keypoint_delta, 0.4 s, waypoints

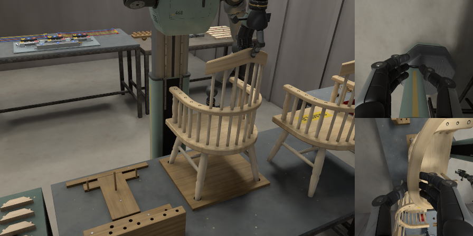R 268 316 1079, -2 100 4, -43 -5 90, 17, tips 0 -19 145, 23 18 145, 0 16 146, -23 18 146. L 236 1032 1803, -2 100 -1, 38 0 -92, 20, tips 0 20 145, 23 -18 146, 0 -18 146, -23 -18 146. Base. Camera 1566, 1 48 88, 100 -3 0

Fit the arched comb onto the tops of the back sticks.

R499507500494500514507502487t500518493i500489496m500491497r500488495 L500500500501500496498500505t500500500i500499500m500499500r500499500 B500500500
